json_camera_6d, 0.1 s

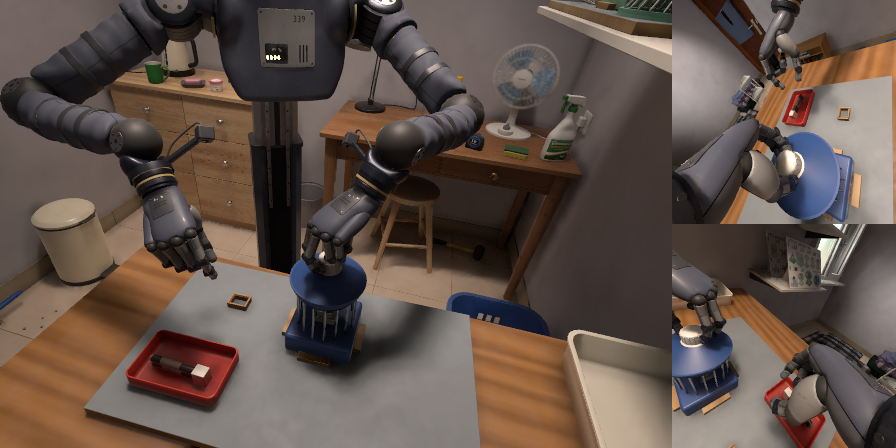R -203 65 598, 33 77 55, 29 47 -83, 17, tips 15 24 124, 15 70 125, 7 43 74, -10 41 66, -22 39 59. L -11 62 625, -6 82 57, 84 -26 47, 30, tips 15 -22 124, 25 -67 125, 6 -67 125, -10 -41 57, -22 -41 52. Base. Camera 614, 6 -82 -57
{"right": {"position": [-0.203, 0.065, 0.598], "rotation": [0.899, -0.433, 0.070, 0.293, 0.473, -0.831], "gripper": 0.017, "thumb": [0.015, 0.024, 0.124], "index": [0.015, 0.070, 0.125], "middle": [0.007, 0.043, 0.074], "ring": [-0.010, 0.041, 0.066], "little": [-0.022, 0.039, 0.059]}, "left": {"position": [-0.011, 0.062, 0.625], "rotation": [-0.534, -0.505, 0.678, 0.843, -0.264, 0.469], "gripper": 0.030, "thumb": [0.015, -0.022, 0.124], "index": [0.025, -0.067, 0.125], "middle": [0.006, -0.067, 0.125], "ring": [-0.010, -0.041, 0.057], "little": [-0.022, -0.041, 0.052]}, "base": [0.000, 0.000, 0.000]}

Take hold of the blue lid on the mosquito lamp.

{"right": {"position": [-0.203, 0.064, 0.598], "rotation": [0.898, -0.433, 0.070, 0.293, 0.472, -0.832], "gripper": 0.017, "thumb": [0.015, 0.024, 0.124], "index": [0.015, 0.069, 0.125], "middle": [0.007, 0.043, 0.074], "ring": [-0.010, 0.040, 0.066], "little": [-0.021, 0.039, 0.059]}, "left": {"position": [-0.013, 0.061, 0.627], "rotation": [-0.144, -0.568, 0.810, 0.988, -0.033, 0.152], "gripper": 0.015, "thumb": [0.018, -0.046, 0.118], "index": [0.022, -0.054, 0.121], "middle": [0.006, -0.055, 0.121], "ring": [-0.011, -0.042, 0.057], "little": [-0.021, -0.042, 0.051]}, "base": [0.000, 0.000, 0.000]}
